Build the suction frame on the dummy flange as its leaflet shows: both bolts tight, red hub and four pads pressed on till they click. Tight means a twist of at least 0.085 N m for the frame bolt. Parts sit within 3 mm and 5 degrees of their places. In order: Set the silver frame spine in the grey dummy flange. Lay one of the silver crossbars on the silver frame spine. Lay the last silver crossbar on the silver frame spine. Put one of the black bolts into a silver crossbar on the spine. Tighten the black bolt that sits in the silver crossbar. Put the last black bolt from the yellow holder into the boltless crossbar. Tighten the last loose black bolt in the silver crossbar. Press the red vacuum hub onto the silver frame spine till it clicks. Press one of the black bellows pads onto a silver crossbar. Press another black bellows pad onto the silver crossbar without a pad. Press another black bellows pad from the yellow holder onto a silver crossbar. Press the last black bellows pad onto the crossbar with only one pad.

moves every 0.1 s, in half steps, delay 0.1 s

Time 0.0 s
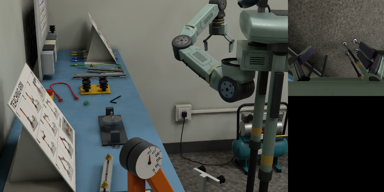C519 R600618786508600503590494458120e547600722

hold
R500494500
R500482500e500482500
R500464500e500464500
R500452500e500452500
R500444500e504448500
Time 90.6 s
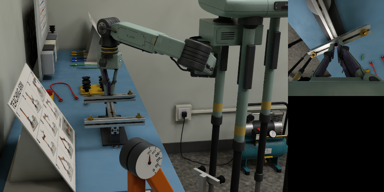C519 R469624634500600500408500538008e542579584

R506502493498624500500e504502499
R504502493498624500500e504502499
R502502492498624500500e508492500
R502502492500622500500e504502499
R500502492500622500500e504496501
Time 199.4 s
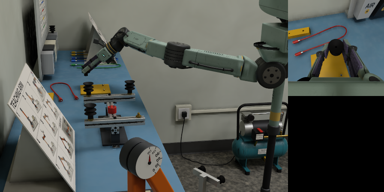C519 R433628731424564508510500599039e534593654

R535440457500498500500
R543438430500496500500
R544458412500494498500e507456401
R539478398499494498500
R536488393499494498500
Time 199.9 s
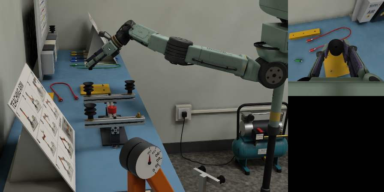C519 R441618719423564507508500600039e535585637

R536492393500492498500
R536492391500492498500
R537492396499492498500
R535492395498492500500
R535492395
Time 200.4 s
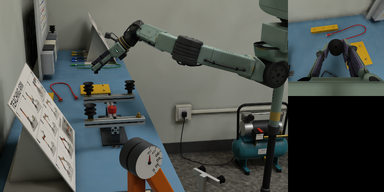C519 R451615691423564502503500600039e541579611

R536492393500494498500
R537492396500494498500
R537492396500494500500e558490421
R537494396498494500500e563488425
R539492394499494498500
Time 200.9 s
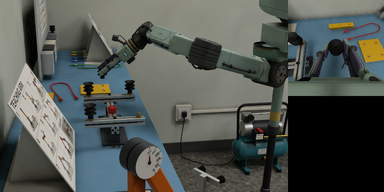C519 R460613665423564498498500600039e553577588

R539494394500494498500
R539494396
R539494396500496500500
R541494395498494500500
R541496399
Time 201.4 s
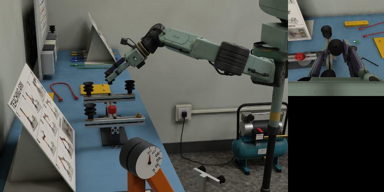C519 R470611637423564495493500600039e573578569

R541496397500496500500
R541496395500496500500e593512454
R541496399
R543494395
R542494399500496498500
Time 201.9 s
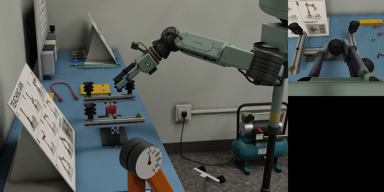C519 R481610611423564492490500600039e596581556

R542500399
R542502403500496500500
R540508409500496500500
R537514420500496500500
R528516443500496500500
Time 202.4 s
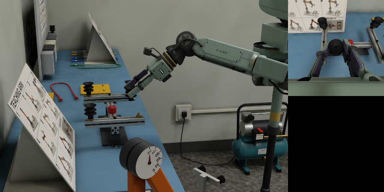C519 R492610585424564490487500599039e618588550

R520518459500496500500
R514516477
R510514484
R506508491500498500500
R503506495
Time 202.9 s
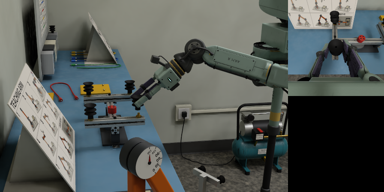C519 R497614575424564489485500599039e626593549

hold
hold
hold
R502502500
R501504502e502496500
Re502496500
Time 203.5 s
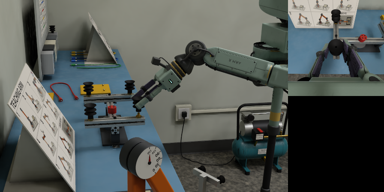C519 R498615575424564488484500599039e627593549

R500504502
R500506500
R500508500
R500510500
R500512500
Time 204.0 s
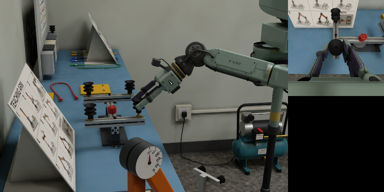C519 R498616575424564488484500599039e627593549

R500508500
hold
hold
R500508500
R500516500
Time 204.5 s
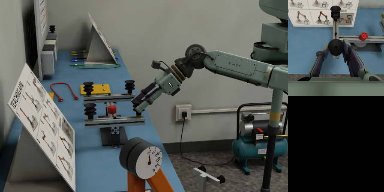C519 R498618575424564488484500599039e627594549

R500514500
R498510500
R498502500
R498496500
R498492500
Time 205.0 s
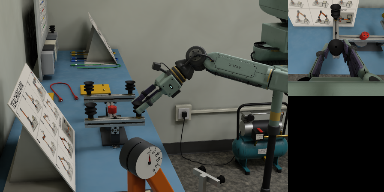C519 R498619575424564488484500599039e628595549

R500490500
R500490500
hold
hold
hold
R502500500
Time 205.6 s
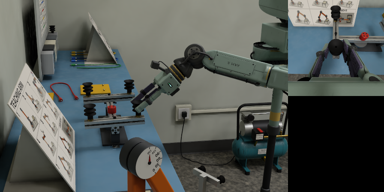C519 R498618575425565488484500599039e627594549

R502504500500502502517
hold
hold
R500500500500500500500
hold
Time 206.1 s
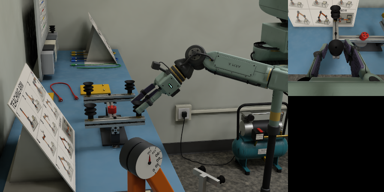C519 R498619575424564488485500599053e627595549

hold
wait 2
R500464500
R504426501
R518404502
R535406506
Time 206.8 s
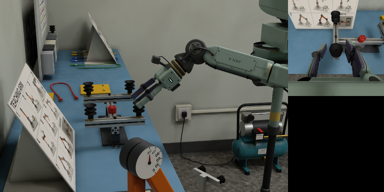C519 R498611575424564488484500599056e627591550

R564422509
R585442514
R591458515
R581466513
R566476509
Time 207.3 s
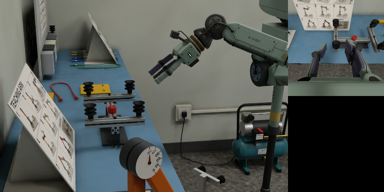C519 R515593578424564488484500599056e640584553

R546482507
R524492504
hold
hold
hold
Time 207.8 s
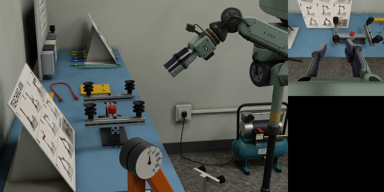C519 R525589579424564488484500599056e648585555

hold
hold
R500500500
hold
hold
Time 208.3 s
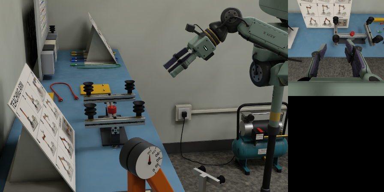C519 R525589579424564488484500599056e648585555

hold
hold
hold
hold
hold
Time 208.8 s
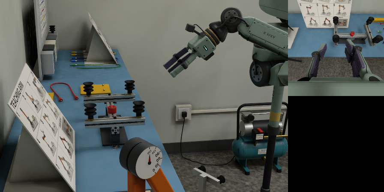C519 R525589579424564488484500599056e648585555

done
